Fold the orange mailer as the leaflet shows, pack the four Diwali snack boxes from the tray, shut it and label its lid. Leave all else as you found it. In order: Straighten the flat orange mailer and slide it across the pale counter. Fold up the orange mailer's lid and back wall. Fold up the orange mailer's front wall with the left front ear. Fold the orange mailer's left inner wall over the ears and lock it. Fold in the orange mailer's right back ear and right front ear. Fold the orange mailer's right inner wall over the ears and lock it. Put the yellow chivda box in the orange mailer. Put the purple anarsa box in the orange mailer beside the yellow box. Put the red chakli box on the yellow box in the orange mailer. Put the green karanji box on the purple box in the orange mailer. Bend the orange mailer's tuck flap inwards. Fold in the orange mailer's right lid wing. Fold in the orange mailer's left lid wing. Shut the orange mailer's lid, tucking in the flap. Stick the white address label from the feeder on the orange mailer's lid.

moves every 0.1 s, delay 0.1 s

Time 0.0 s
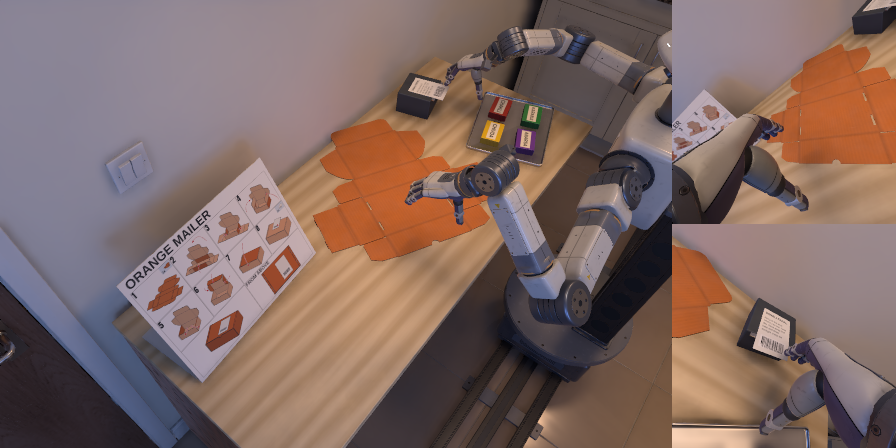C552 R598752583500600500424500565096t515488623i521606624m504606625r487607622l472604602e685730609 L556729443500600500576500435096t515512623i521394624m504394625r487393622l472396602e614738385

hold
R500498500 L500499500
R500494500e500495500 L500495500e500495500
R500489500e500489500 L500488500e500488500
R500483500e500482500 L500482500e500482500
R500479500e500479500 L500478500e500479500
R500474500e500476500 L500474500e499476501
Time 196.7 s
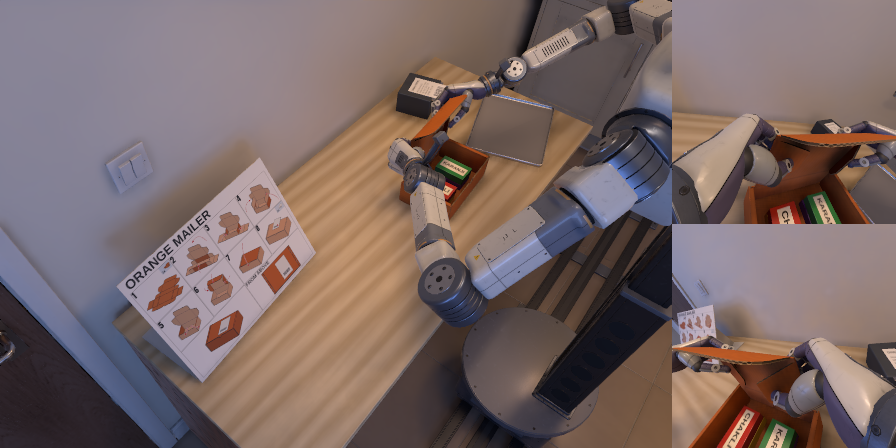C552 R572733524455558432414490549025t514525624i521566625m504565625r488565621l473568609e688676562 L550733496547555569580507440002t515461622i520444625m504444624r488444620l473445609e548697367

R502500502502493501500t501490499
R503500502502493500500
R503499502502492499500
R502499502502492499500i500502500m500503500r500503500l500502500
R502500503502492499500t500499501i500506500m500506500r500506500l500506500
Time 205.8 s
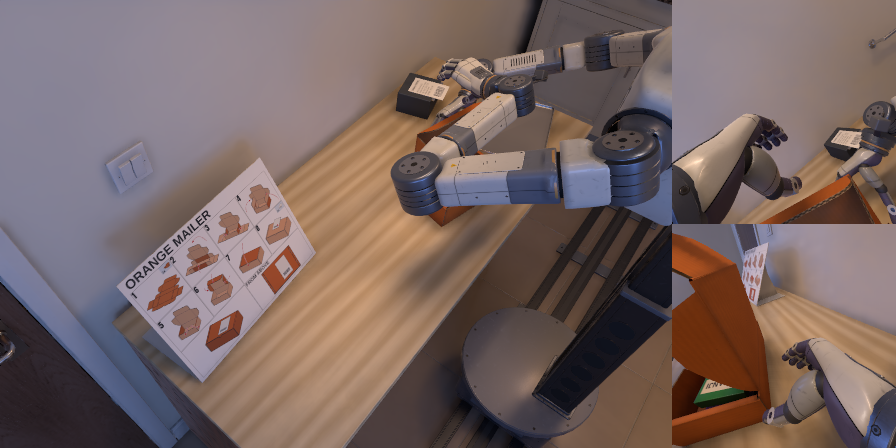C552 R584760531503569428400496492081t515499625i521594626m504595626r488596622l473596607e679698551 L576701518480584550544553428059t515490624i521416625m504416625r487416621l472414609e537682417

R515501481499512500500 L511500496500508500500e497495495
R510500483499508500500 L506504497e498498497
R506500489500504500500 L504508497
R503501494500502500500 L507513491
L513516483
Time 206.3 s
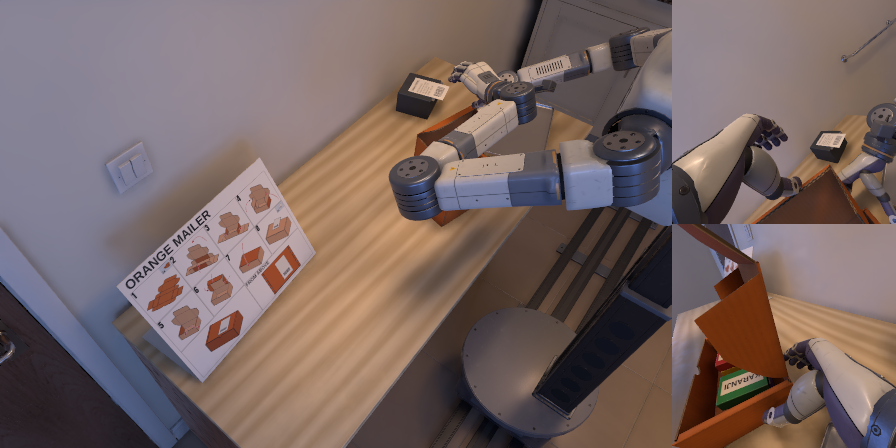C552 R591761522490568428401496510081t515499625i521594626m504595626r488596622l473596607e694697551 L582703516486584552535553423058t515490624i521416625m504416625r487416621l472414609e536681414

L518517476
L520517473e505515490
L519520473497500498500
L518523476495500496500t500502500
L516527479493500495500
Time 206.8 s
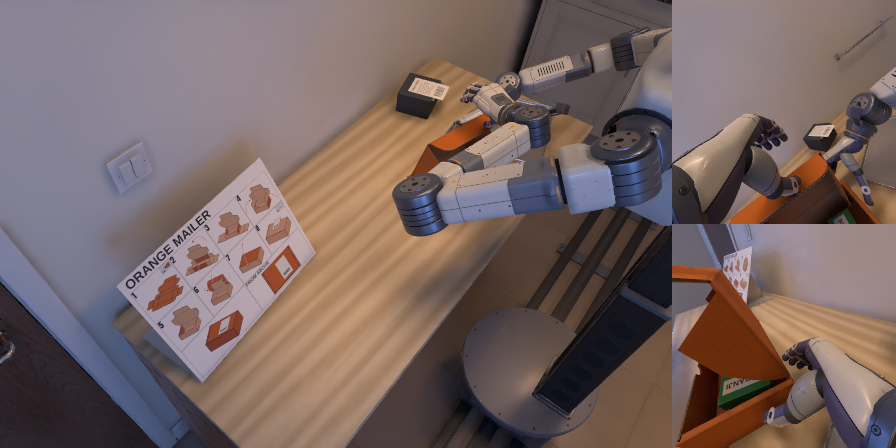C552 R591761522489568428401496511081t515499625i521594626m504595626r488596622l473596607e695697551 L590711504487585551535552422057t515488624i521416625m504416625r487416621l472414609e539689410

L514528482492500494500t500504501
L511524485493500495500e503507494
L508518489495500496500
L504510495t500503500
hold
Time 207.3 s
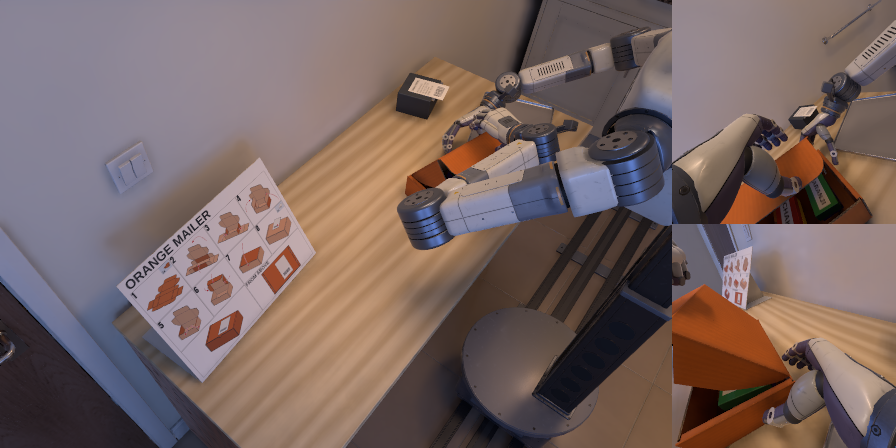C552 R591761522489568428401496511081t515499625i521594626m504595626r488596622l473596607e695697551 L597723495495591541539540417059t515490625i521416625m504416625r487416621l472414609e541694406

hold
Lt500502499
hold
L500503499499500500500t500503499i500499500m500499500r500498500l500498500
R501500499 L500509498498501499500
R501500497 L501517497496501497500t500503500
R502500496 L501524497493500494500i500499500m500499500
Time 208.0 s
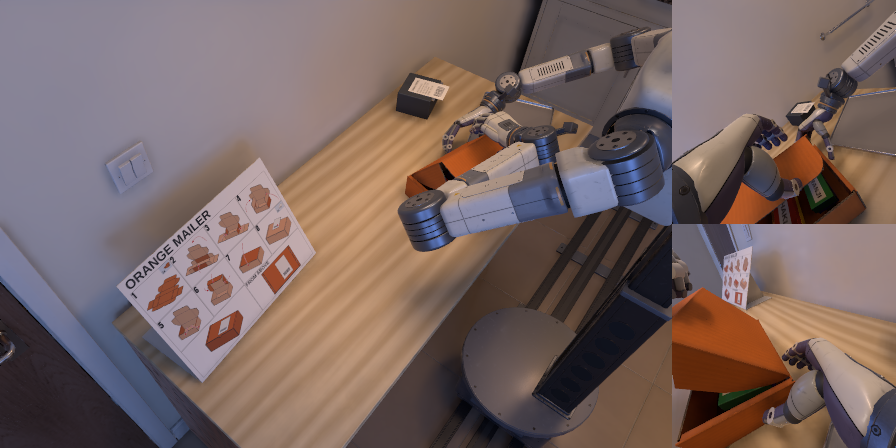C552 R591761522489568428401496511081t515499625i521594626m504595626r488596622l473596607e695697551 L598725494496592539539537416061t515492624i521416625m504416625r487415621l472412609e541695405

R502500496 L501526497492499494500t499496501i500501500m500501500r500502500l500503500
R503500497 L501525497494500496500t500489500i500504500m500503500e502503498
R502501497 L502522497499501499500t500481499i500508499m500505499r500505500l500505500e502504495
L502518498503501502500t500481498i500509499r500505500l500504500
L501515498507501506500t500492500i500503500m500501500
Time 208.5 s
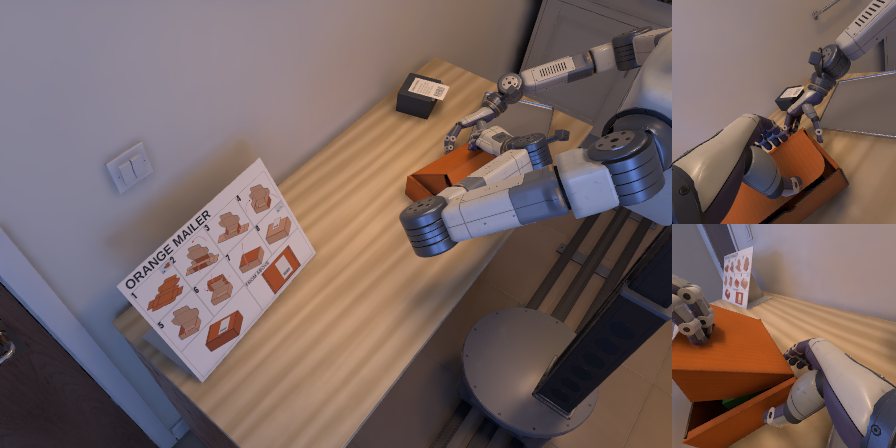C552 R592761520489568428401496511082t515499625i521596625m504595626r488596622l473596607e696697551 L599737493503595530541527413054t516487624i521418625m504418625r487417621l472416609e542697403

L499511500510501508500t499496499i500503500m500503500r500507500l500507500
Ri501497500 L498508502511502509500
Ri501496500 L498506503511502509500
L497505503509502508500t499497500l500501500
Ri501496501 L497503503507502507500e501502497
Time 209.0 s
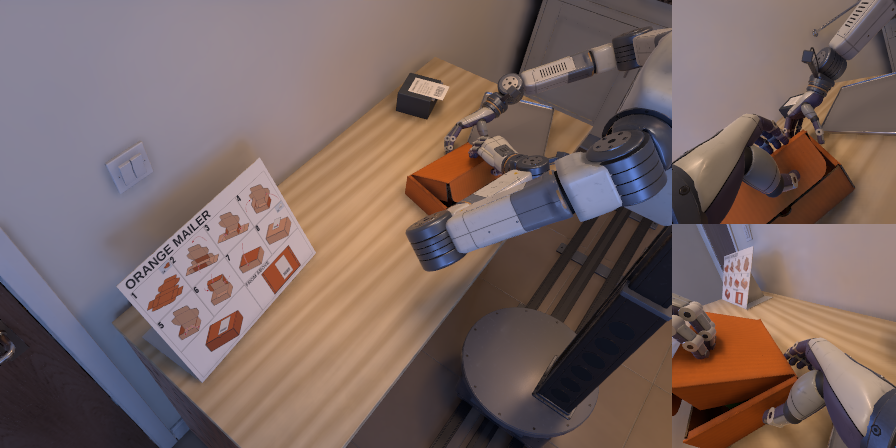C552 R592761520489568428401496511082t515499625i521597625m504595626r488596622l473596607e696697551 L599742493493589544535544417043t517481624i521424625m504422625r487425621l472424609e546702398

R500500499i501495501 L497504502506502506500
L499506501505501504500t498497500
L501510498504500503500
Ri501495501 L502513497504501503500
Ri501494501 L503514496503501503500
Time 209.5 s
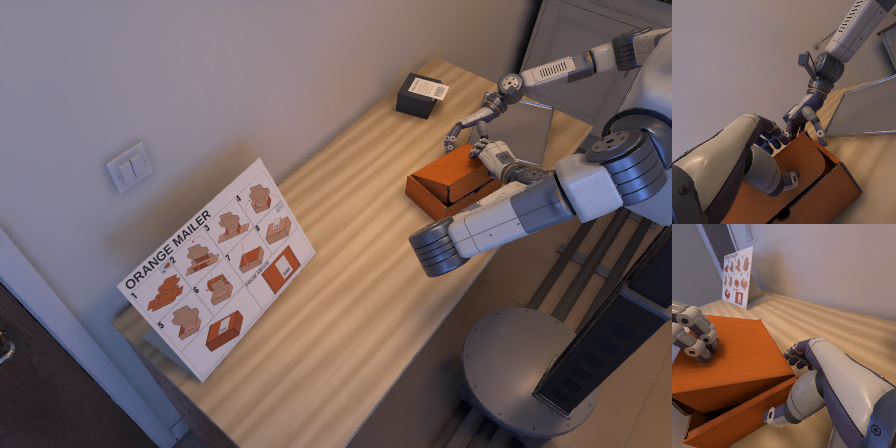C552 R592761520489568428401496511082t515499625i521596625m504595626r488596622l473596607e696697551 L598745493487584552529554421042t517480624i521424625m504422625r487425621l472424609e547704396

L502512497
L501507498499500500500t499499500
L500503499496500498500t500500499e497497504
Ri502494501 L500500500491499495500t500499500m500502500
L500500500487499492500t500499500
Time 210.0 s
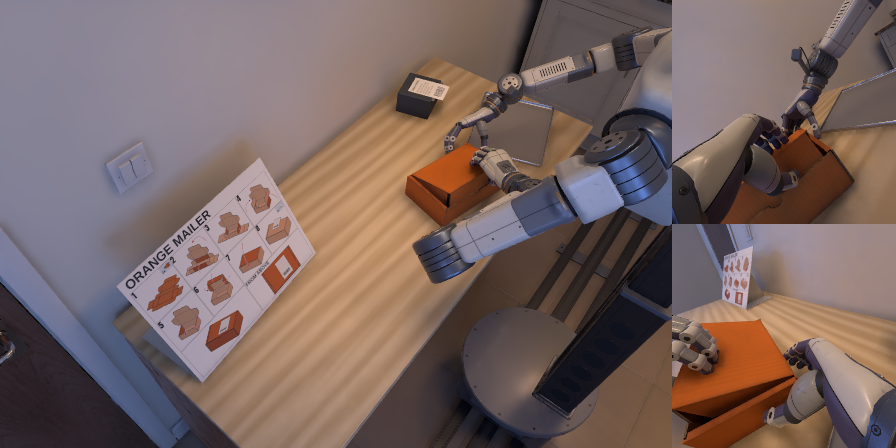C552 R592761520489568428401496511081t515499625i521595625m504595626r488596622l473596607e696697551 L599749491486583553528555421042t517480624i521423625m504422625r487426621l472424609e549706395

L501499500484499490500t500500501
L501499500483498489500e491488515
L501499500483498489500t500501500i500499500r500499500
R500500499500500500500i500499500 L500500500483499490500i500501500
L500502499483499490500i500501500
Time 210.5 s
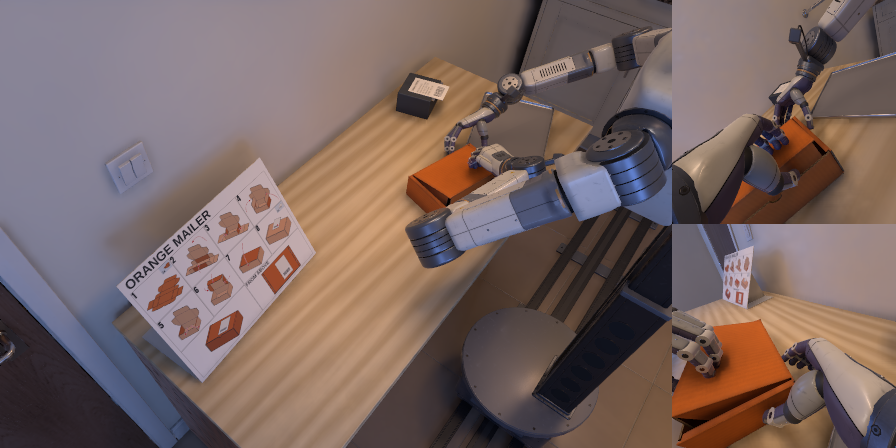C552 R592761520489568428401496511079t515499625i522591626m504595626r488596622l473596607e696697551 L600749491500596529537527411041t517480624i521424625m504423625r487425621l472424609e545701401

Ri499500500 L500504499483499491500i500501500m500501500e492486518
Ri499501500 L500506499482500491500
Ri499502500 L499507500482500491500
L499506500484500492500m500502500
Ri500502500 L500505500488500493500
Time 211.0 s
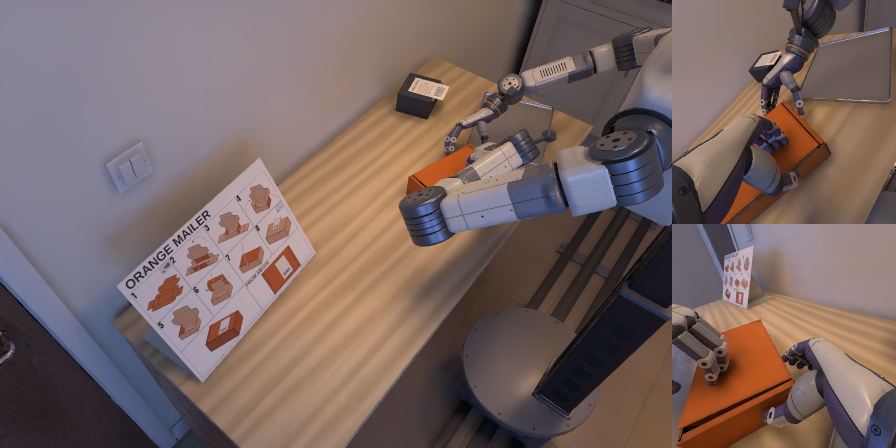C552 R592761520489568428401496511080t515499625i521592626m504595626r488596622l473596607e696697551 L600751489515599499539493408041t517480624i521425625m504423625r487425621l472424609e542695409

L500503500492500496500
L500502499
hold
hold
R501496504t500511500i500490500m500489500r500489500l500490503 L500496499t498496501i500510501m500510501r500505500l500505500
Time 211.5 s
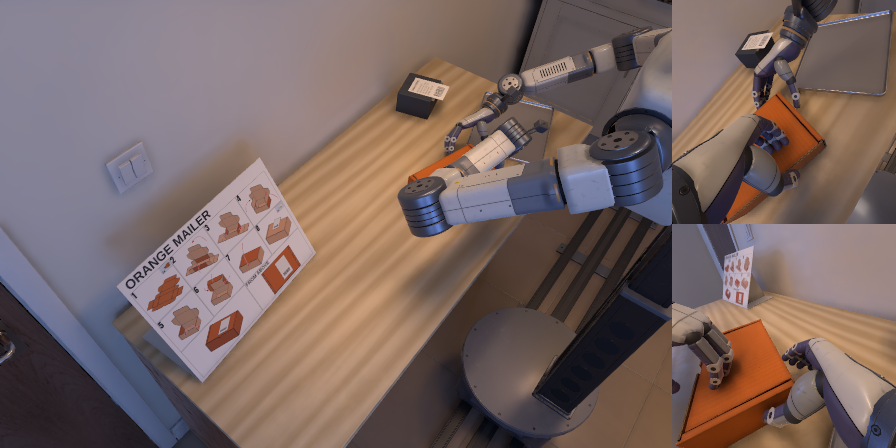C552 R592761520489568428401496511081t515499625i521594626m504595626r488596622l473596607e696697551 L600752489521597487539480410041t517480624i521425625m504425625r487425621l472424609e542693413

R501492509l500489503e501492505 L499491499500501499500
R502485517t500510500i500491500m500488500r500489500l500490502 L496485500501504499500t498496500i500504500m500505500l500505500
R503480522t500510500i500491500m500488500r500489500l500488500 L491484500501507500500t499495500i500503500m500502500r500504500l500504500
R504478525502502502500t500510500i500490500m500488500r500488500l500490500 L484487498502512500500t500496499i500503499m500502499r500504500
R505478525505504504500t500509500i500489500m500487500r500488500l499490500 L479492497503516500500t501490498i499507499m500504499
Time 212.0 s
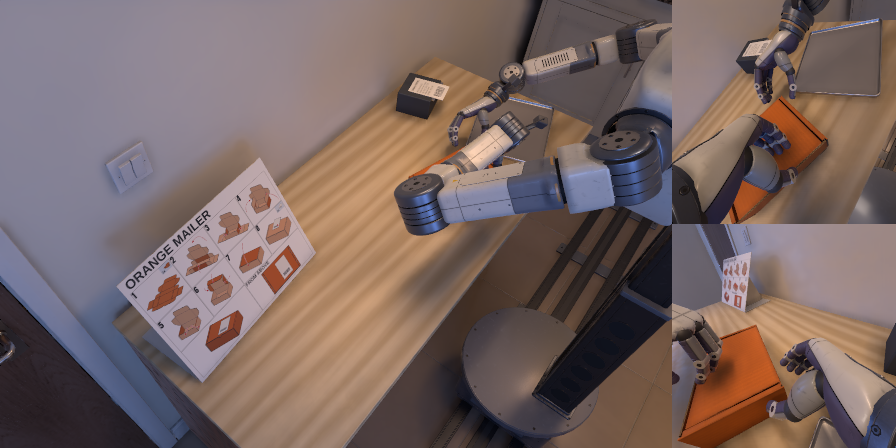C552 R593754527489568428401496511052t515513625i521581626m504578626r488580622l473579610e697693553 L598747488520597487532480407027t515475625i521433626m504433625r487431621l472431609e539689411

R506482524508506506500t500509500i500488500m500494500l499497500 L476495496504518500500t500496499i500502499m500501499e486476480
R506484522511508509500t500509500i500493500m500494500r500494500l500496500 L475496496504520500500t501492498i500503499m500501500
R507488520512509510500t500502499i500496499m500497499l500496500 L475496496504520500500t500503501i500497501m500498501
R507488521513510511500t501512497i500492498m500494498 L475497497504520500500m500499501
R507489520513510511500t500503499i500497499m500499499 L475497496504520501500
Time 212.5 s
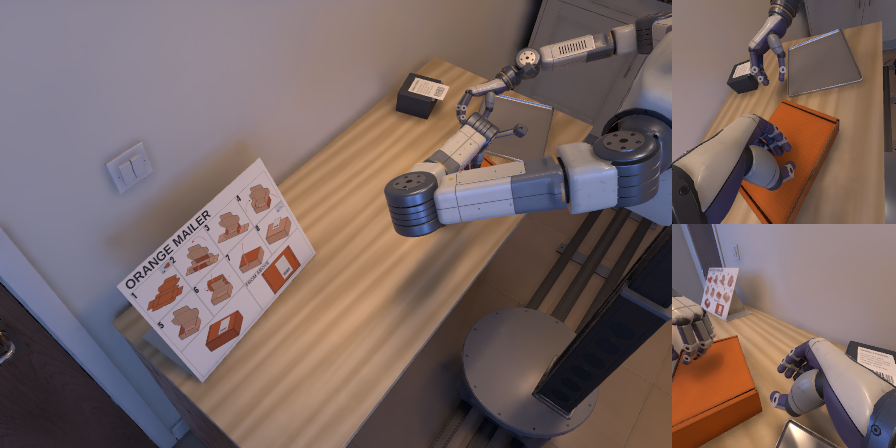C552 R596746539471577443404480522028t515524624i521568625m504567625r488568622l472571610e707687554 L586744487516598487500487401018t516468623i521436625m504435625r487433621l472432609e533678402

R506489519513510511500t501511498i500494499m500498499 L474498496504520501500
R506490519513510511500t500497502i500503501m500502501 L475497496504520500500
R506491521513510511500t500501500i500499500m500500501 L475497496504520500500
R506494523513510511500t499495501i500504501m500502501 L475497496504520500500
R507498527513510511500m500501500 L475497496503520500500
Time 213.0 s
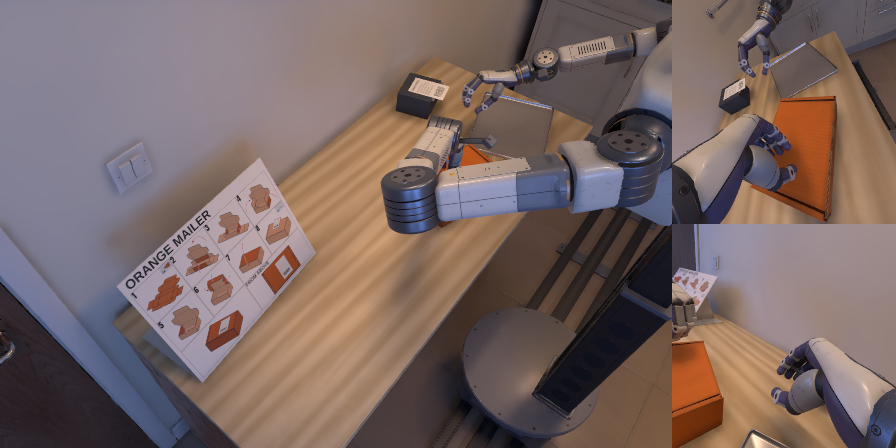C552 R598741551448580469415457530020t515530624i521564625m504566625r488568622l472570610e719686550 L573743485511599489466494406022t515472624i521435626m504434625r487433621l472432609e530668396

R508503531513510511500 L475497496503520500500
R508507536513510511500e507546457 L476497496504520501500
R508511538513510510500e497548455 L476497496504521501500
R505513536512509509500 L475497496504521500500
R498516530509507507500 L476498496503520500500
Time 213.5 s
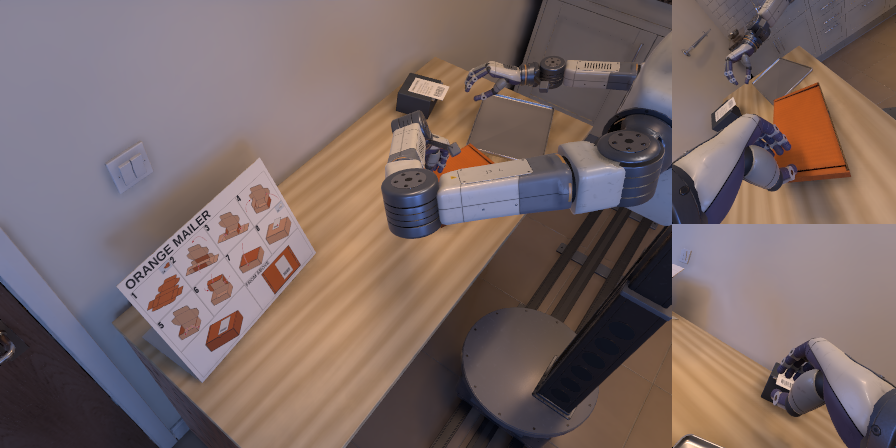C552 R602743568431572497430435531025t515527624i521567626m504567625r488568622l472570610e724706532 L560741483507599492436499423022t515472624i521435626m504434625r487433621l472432609e529667393

R489518524506504505500 L478498497503518500500
R481520518503502502500 L483498498503514500500
R478520513 L488499498502509500500
R482515508 L494500499
R488510505 L498500500500502501500
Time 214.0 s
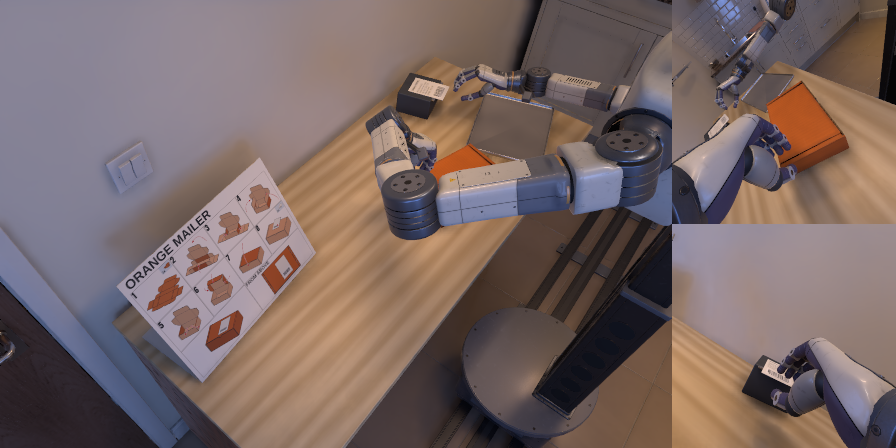C552 R595753579427568505436429530025t515527624i521567626m504567625r488568622l472570610e709720522 L551740482506600496419502441022t515472624i521435626m504434625r487433621l472432609e530670395

R495504502
hold
R500500500
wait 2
R497501501
R494502503
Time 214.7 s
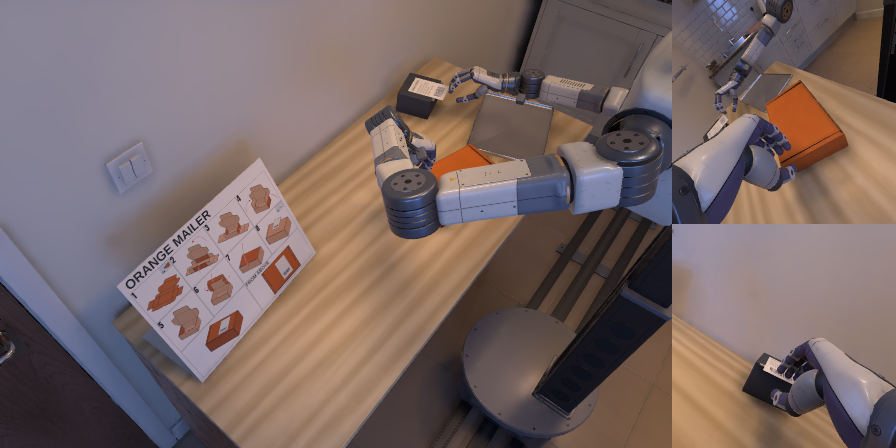C552 R593755580427568506436429530025t515527624i521567626m504567625r488568622l472570610e705721522 L551740482505600495419502442022t515472624i521435626m504434625r487433621l472432609e530670395

R489503505
R485504506
R483503507e482499507
R485501507t500504500i500494500m500495500r500494500l500495500e485498507
R489500506e489499505
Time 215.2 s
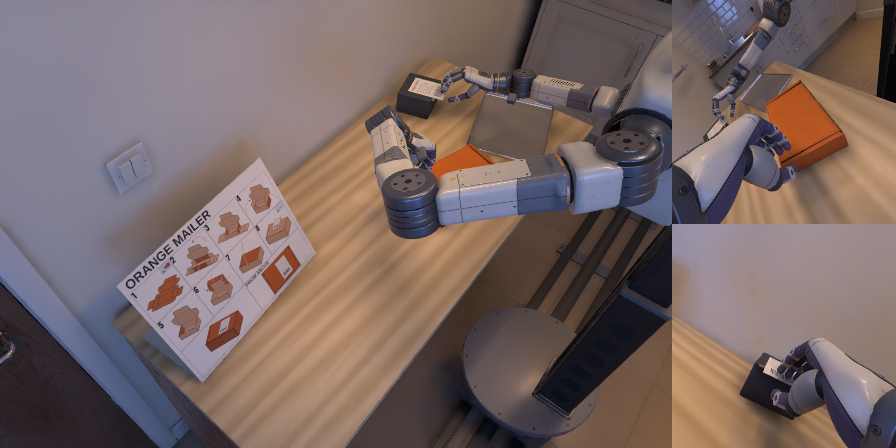C552 R587756582427568505436429530025t515527624i521567626m504567625r488568622l472570610e698722524 L551740482505600495419502442022t515472624i521435626m504434625r487433621l472432609e530670395

R493500503i500494499r500494500l500494500e492500502
R497500502t500503500i500494499m500500501l500494500e496500501
Rt500503500i500495500m500501500r500500499l500494500e498500500
Rl500494500
Rt500503500i500496500l500494500
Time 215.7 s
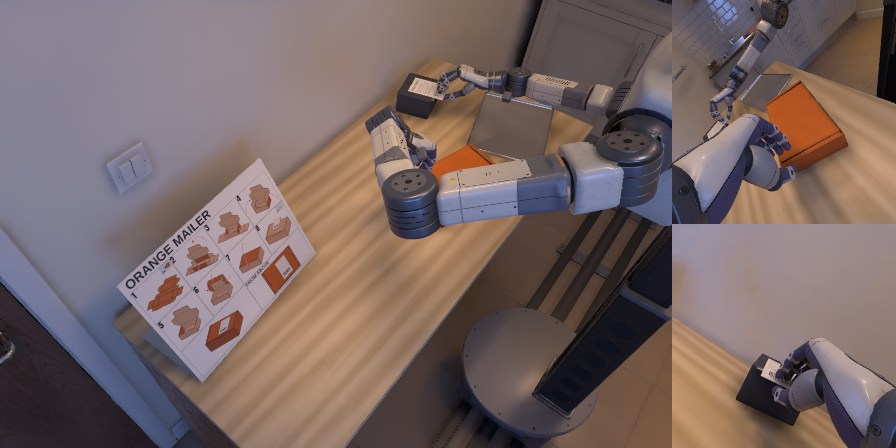C552 R584756584427568506436429529013t515533624i521557625m504563625r488563622l472560610e694722525 L551740482505600496419502442022t515472624i521435626m504434625r487433621l472432609e530670395

Rt500503500i500496500l500494499
Rt500504500i500500499r500501500
Rt500504500i500500499
Rt500504500l500499500
Rt500502499i500496499m500499500l500502500 L500500500
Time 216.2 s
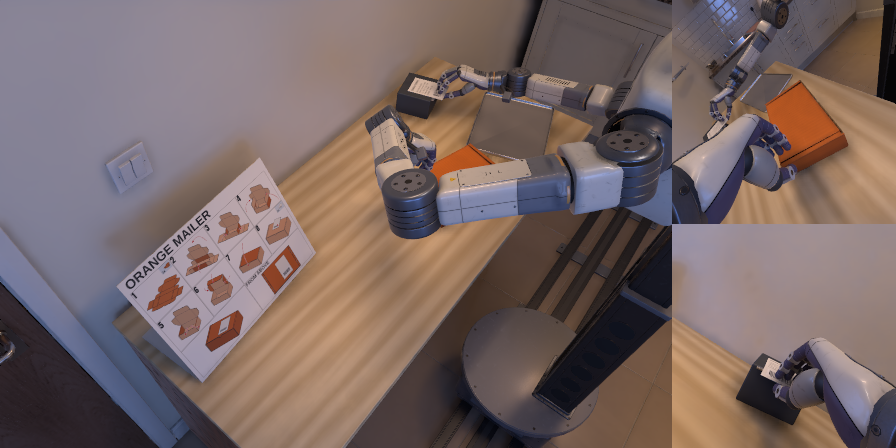C552 R584756584427568506436429530009t515536624i521557625m504564625r488564621l472553609e694722525 L551740482505600495419502442022t515472624i521435626m504434625r487433621l472432609e530670395

Rt501508497i499492498m500497499
Rt502514495i499489497m500495499r500499500
Rt501514495
Ri499490496m500496498
R500501500i499489496r500499500
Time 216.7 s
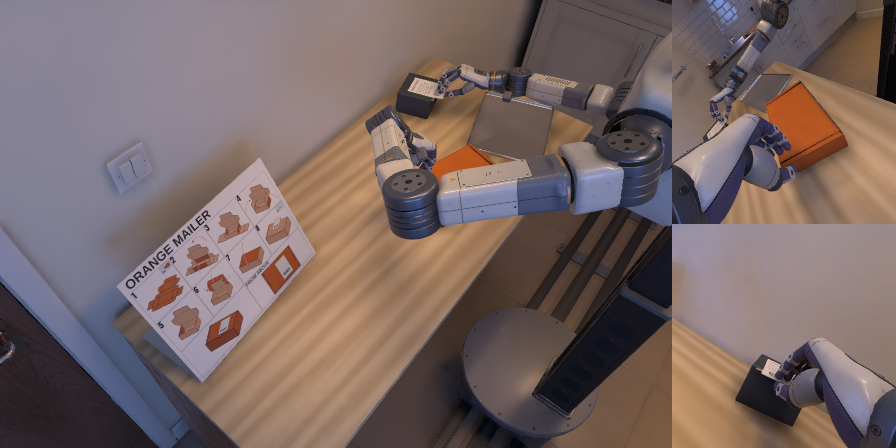C552 R584755584427568506436429530003t515540623i521555626m504562625r488563621l472555609e694722525 L551740482505600496419502442022t515472624i521435626m504434625r487433621l472432609e530670395

R500499500m500496498r500499500
R501494499m500498499
R503488498i500488495m500499500r500499500
R507481497500500500500i500487495m500499500r500499500l500499500
R511476496e524488511
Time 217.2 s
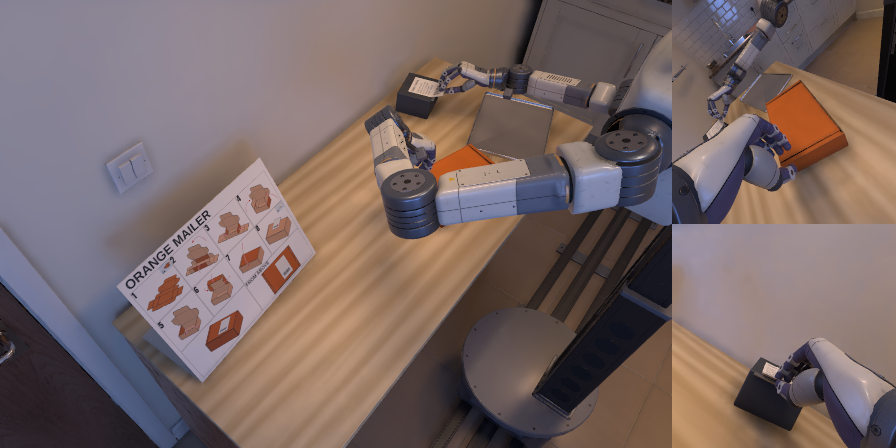C552 R584752584427568506436429530000t515543622i521553625m504559623r488562621l472555609e696721526 L551741482505600495419502442022t515472624i521435626m504434625r487433621l472432609e530670395

R515473494t501503499i499493498m500499500
R520471491i499494498
R525472485
R528473477500501501500
R524478467500504501500t502505498i499493497m500498499r500499500
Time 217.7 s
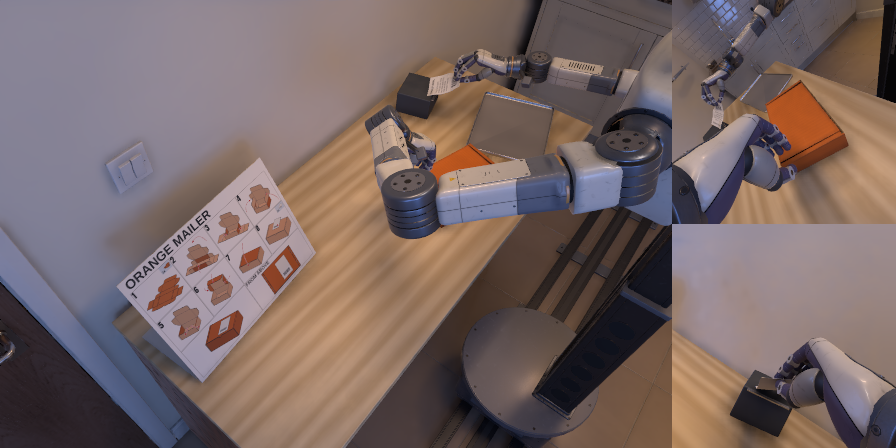C552 R593740580427568506436429530000t515542622i521552625m504559624r488561621l472555609e713713530 L551740482505600495419502442022t515472624i521435626m504434625r487433621l472432609e530670395

R514484456501506502500t502507498i499492497
R505490448502508502500t502509497m500497499
R498494444502509502500t502510497i500491496r500499500e514502484
R496496442502509503500l500499500e507510480
R495497441502510503500i499490496r500499500e501519472
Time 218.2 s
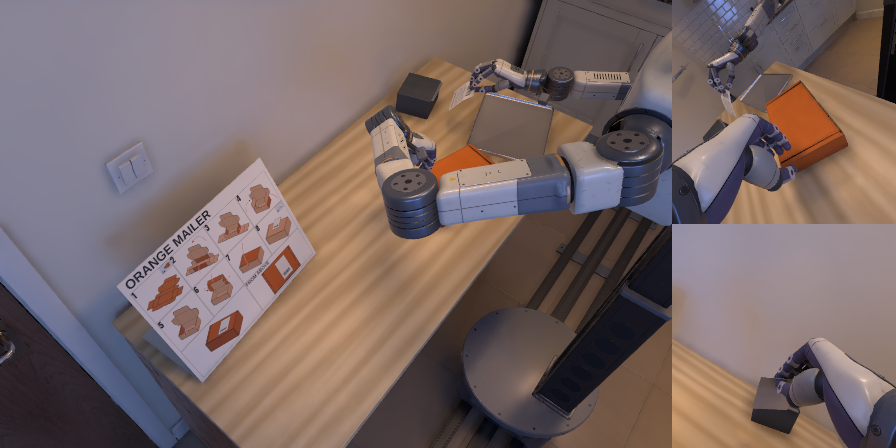C552 R598732555427566517442427536000t515543623i521552625m504558624r488560621l472555609e728708525 L551740482505600495419502442022t515472624i521435626m504434625r487433621l472432609e530670395

R496496441502510503500m501497499e497523465
R495495440502510502500r500499500e493527455
R495496440502510502500
R495496441502510503500
R495496441502509503500
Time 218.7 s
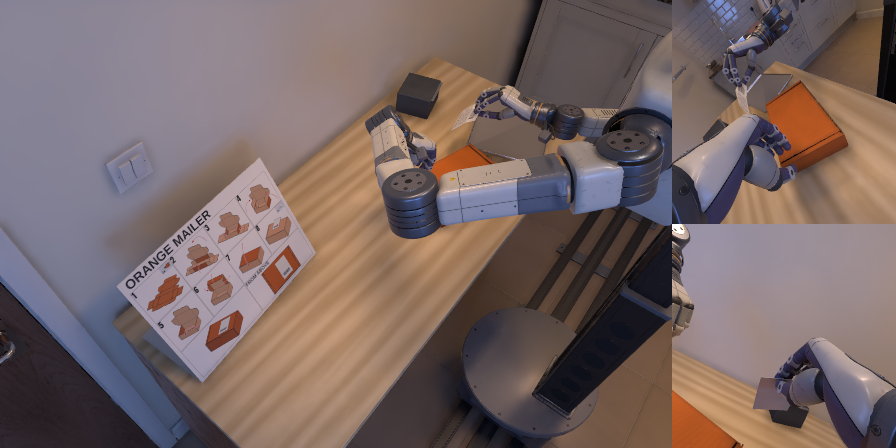C552 R596730529428562531452423542000t514543623i520552625m505558624r488559621l472554609e726719506 L551740482505600495419502442022t515472624i521435626m504434625r487433621l472432609e530670395

R495495441502509503500
R495496442502510502500
R495497443502510502500t503510497m500496499r500499500l500499500
R493500453502508502500
R490505469502506502500
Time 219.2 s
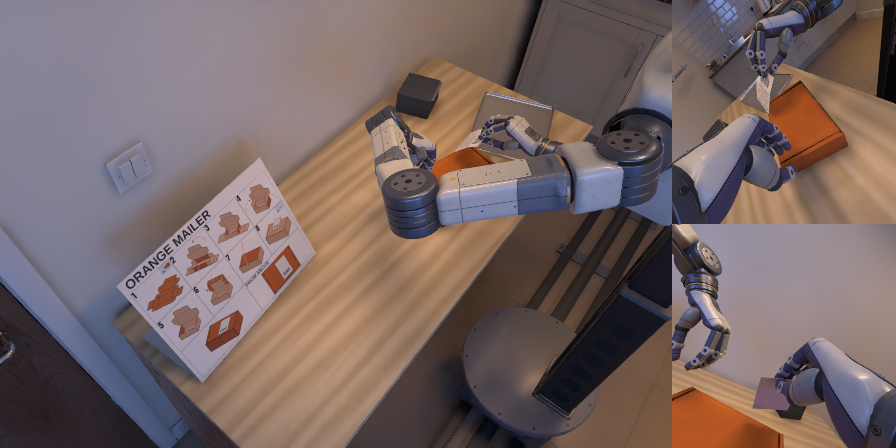C552 R594727497433557547464419547000t514543623i520552625m505557624r488558621l472553609e719727475 L551740482505600495419502442022t515472624i521435626m504434625r487433621l472432609e530670395

R488509487501504502500i500489496m500496498r500499500
R489510501
R493508506
R497505505500500500500
hold
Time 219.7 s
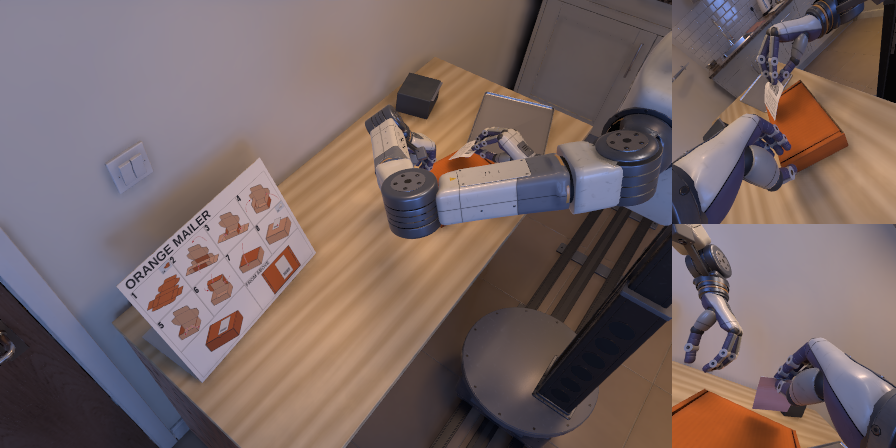C552 R589731493434555551468418547000t515542623i521551626m505557624r488557621l473553609e712729469 L551740482505600495419502442022t515472624i521435626m504434625r487433621l472432609e530670395

hold
hold
R497501499
R494504497
R491508495t503511496m500496498r500499500l500499500
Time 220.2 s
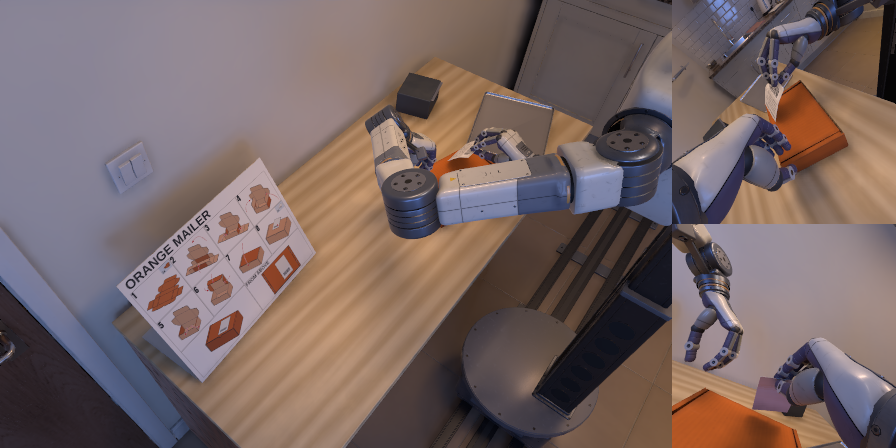C552 R588731493434555551468418547000t515542623i521551626m505557624r488557621l473553609e711729469 L551740482505600495419502442022t515472624i521435626m504434625r487433621l472432609e530670395

R492513495 L501500500
R497518495502500501500 L505501503
R504522495503500502500 L512501509e500500508
R510524495504500503500 L524501517e500499517
R512523495505500504500 L534501524e501500523
